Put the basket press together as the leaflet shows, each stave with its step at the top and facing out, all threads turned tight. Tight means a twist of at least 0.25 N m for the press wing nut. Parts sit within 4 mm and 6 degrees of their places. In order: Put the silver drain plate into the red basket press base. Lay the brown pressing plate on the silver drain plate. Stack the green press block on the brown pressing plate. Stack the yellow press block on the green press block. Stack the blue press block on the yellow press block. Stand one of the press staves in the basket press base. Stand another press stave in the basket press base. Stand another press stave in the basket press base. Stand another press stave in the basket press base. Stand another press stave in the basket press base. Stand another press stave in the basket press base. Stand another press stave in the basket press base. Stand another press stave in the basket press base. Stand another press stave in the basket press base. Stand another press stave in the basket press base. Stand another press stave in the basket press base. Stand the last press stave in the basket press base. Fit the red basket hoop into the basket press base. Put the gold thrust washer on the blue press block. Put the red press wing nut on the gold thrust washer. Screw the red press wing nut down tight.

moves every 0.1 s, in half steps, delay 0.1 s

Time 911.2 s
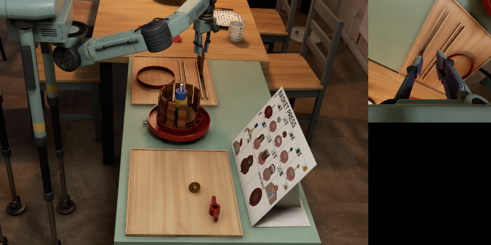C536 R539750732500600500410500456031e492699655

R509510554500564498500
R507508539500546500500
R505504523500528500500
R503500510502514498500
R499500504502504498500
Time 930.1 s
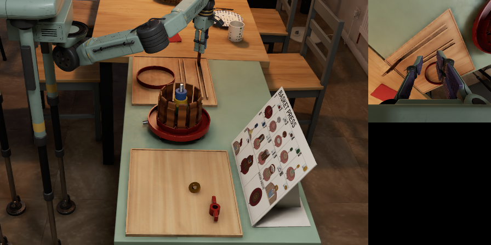C536 R537743726499600500438500422031e491697654

R504524620500570498500
R504524620502568498500
R505524614502564498500
R504520593500554498500
R502516575500544498500
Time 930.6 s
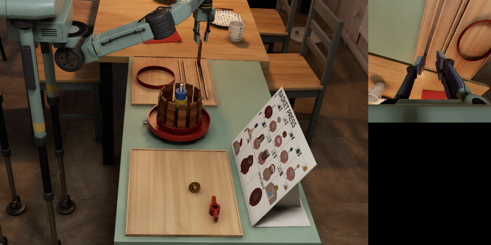C536 R538750758500600500404499473031e494700683

R504510549502530498500
R502506529502518498500
R503502510
R501500504500502500500
hold
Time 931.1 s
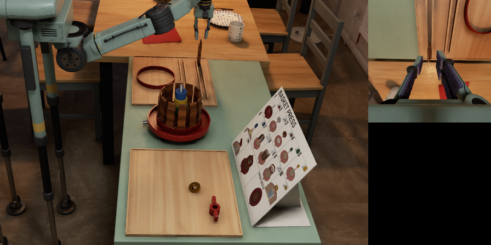C536 R539752768500600500400500493031e493701691

hold
R498508498
R498518500
R500532500
R500540500
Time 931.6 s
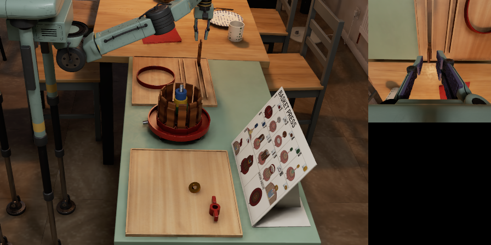C536 R539755768500600500400500493031e494703690

R500544500
R500544500
R498536500
R500522500502500500469
R500512500
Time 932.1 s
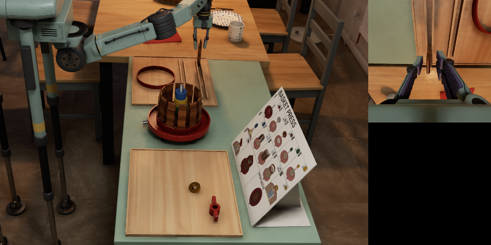C536 R538765768500600500400500493031e496707688

R500506500
hold
hold
hold
hold
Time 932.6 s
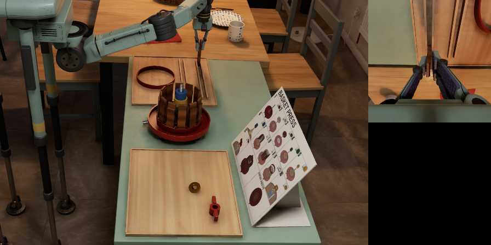C536 R538767768500600501400500493011e496707688

hold
R500486500
R500470500
R500448498
R499434492498494500500
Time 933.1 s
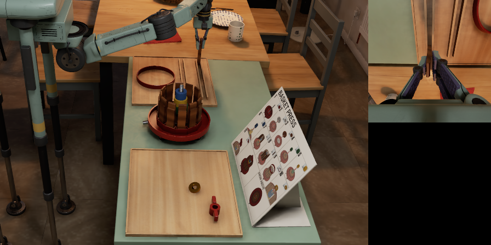C536 R538762768500600501400500493011e495704688

R501442474498480500500
R502458454500466500500
R506470428500448500500
R506476410500434500500
R506478394500422500500
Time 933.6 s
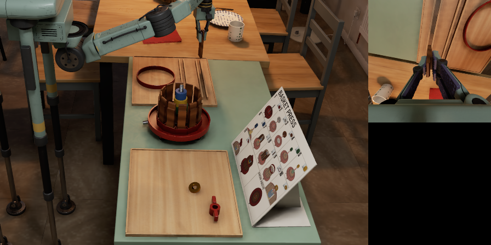C536 R539749756501600500407501462011e494698675

R506480380498410502500
R506486376498406502500
R507496374498406502500
R507500374498406502500
R509500372500406502500
